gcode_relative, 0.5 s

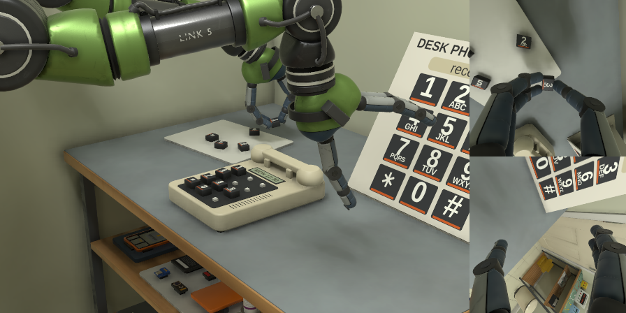R 534 -299 1012, 72 -12 -68, 67 -12 73, 126, tips 0 -75 146, 12 74 147, -12 74 147. L 634 233 902, 21 1 -98, 92 -34 19, 15, tips 0 16 145, 12 -15 146, -12 -15 147. Base. Camera 23 -1002 1339, 36 86 -35, 92 -40 -3

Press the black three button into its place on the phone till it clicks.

T2 G91 G1 X-19.5 Y-31.7 Z18.7 A19.3 B-10.2 C-40.6 S0.0
